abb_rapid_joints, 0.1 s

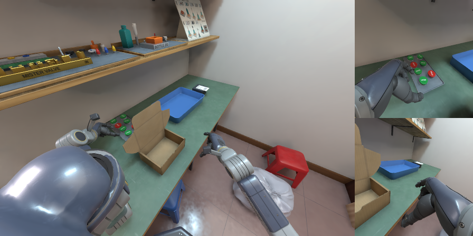R joints 13 36 -64 98 13 -52 54, 499 128 125, 15 54 -83, 91 24 33, 72, tips 15 -12 123, 15 105 124, 7 43 75, -10 40 66, -22 39 60. L joints 89 19 -12 109 36 -82 25, 313 585 140, 65 -15 -74, -23 -97 0, 41, tips 15 -8 125, 15 -85 125, 6 -44 74, -10 -40 66, -21 -39 60. Torso joints 556. Base. Head 31 40. Camera 105 46 627, 65 40 -65, 52 -85 0
T_ROB_R: MoveAbsJ [13.4,35.9,-64.2,97.7,13.0,-51.9,53.8], vmax, fine, tool0;
T_ROB_R: g_MoveTo 71.6;
T_ROB_R: Set_thumb [15.1,-12.3,123.0];
T_ROB_R: Set_index [15.2,105.4,123.7];
T_ROB_R: Set_middle [6.6,43.2,74.8];
T_ROB_R: Set_ring [-9.9,39.9,66.4];
T_ROB_R: Set_little [-21.5,39.3,59.7];
T_ROB_L: MoveAbsJ [89.0,19.0,-12.0,108.6,36.3,-81.9,25.3], vmax, fine, tool0;
T_ROB_L: g_MoveTo 41.0;
T_ROB_L: Set_thumb [15.4,-8.3,124.6];
T_ROB_L: Set_index [14.7,-84.7,125.1];
T_ROB_L: Set_middle [6.1,-43.7,74.2];
T_ROB_L: Set_ring [-9.7,-40.4,66.0];
T_ROB_L: Set_little [-21.4,-39.3,59.7];
Set_torso [556.4];
Set_base [0.0,0.0,0.0];
Set_head [31.4,40.5];

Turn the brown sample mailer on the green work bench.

T_ROB_R: MoveAbsJ [5.5,37.6,-62.0,95.8,16.1,-55.2,58.3], vmax, fine, tool0;
T_ROB_R: g_MoveTo 71.9;
T_ROB_R: Set_thumb [14.9,-12.0,123.1];
T_ROB_R: Set_index [16.0,105.6,124.2];
T_ROB_R: Set_middle [6.6,43.2,74.7];
T_ROB_R: Set_ring [-9.9,39.9,66.2];
T_ROB_R: Set_little [-21.3,39.4,59.7];
T_ROB_L: g_MoveTo 40.6;
T_ROB_L: Set_thumb [15.3,-8.0,123.8];
T_ROB_L: Set_middle [6.1,-43.7,74.3];
T_ROB_L: Set_little [-21.1,-38.7,59.0];
Set_base [-0.1,0.0,0.0];
